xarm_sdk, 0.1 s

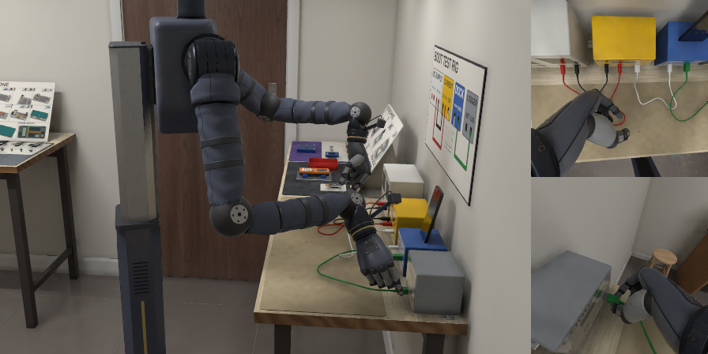R 460 -414 43, 45 -16 -88, -26 -96 4, 2, tips 16 34 124, 17 58 125, 7 45 63, -10 43 56, -22 41 51. L 491 9 150, -69 -39 -61, -65 -2 76, 11, tips 15 -28 125, 15 -65 126, 7 -43 74, -10 -40 66, -22 -39 59. Base. Camera -111 -1486 685, 22 93 -30, 97 -23 1
right.set_servo_cartesian([460.5, -414.1, 43.2, 177.5, -28.5, -14.1])
right.set_gripper_position(20)
right.move_thumb(15.7, 34.1, 123.7)
right.move_index(16.6, 58.1, 125.4)
right.move_middle(6.8, 44.8, 63.1)
right.move_ring(-10.2, 42.6, 55.8)
right.move_little(-21.9, 41.4, 51.1)
left.set_servo_cartesian([491.4, 8.9, 150.3, 128.8, -13.6, -71.6])
left.set_gripper_position(97)
left.move_thumb(15.4, -28.2, 124.6)
left.move_index(15.0, -65.2, 125.5)
left.move_middle(6.7, -43.1, 73.9)
left.move_ring(-9.7, -40.3, 65.9)
left.move_little(-21.5, -39.4, 59.4)
base.move(0.0, 0.0, 0.0)

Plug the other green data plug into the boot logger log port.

right.set_servo_cartesian([463.5, -414.6, 43.7, 177.6, -28.6, -14.0])
right.set_gripper_position(4)
right.move_thumb(17.9, 54.9, 115.8)
right.move_index(19.7, 36.7, 116.3)
right.move_middle(6.7, 44.9, 63.1)
right.move_ring(-10.7, 42.2, 56.2)
right.move_little(-21.3, 40.5, 51.8)
left.set_servo_cartesian([491.7, 9.3, 150.1, 128.7, -13.5, -71.6])
left.set_gripper_position(93)
left.move_thumb(15.1, -27.8, 124.5)
left.move_index(14.8, -64.9, 125.5)
left.move_middle(6.7, -43.2, 74.1)
left.move_ring(-9.7, -40.4, 65.7)
left.move_little(-21.3, -39.4, 59.2)
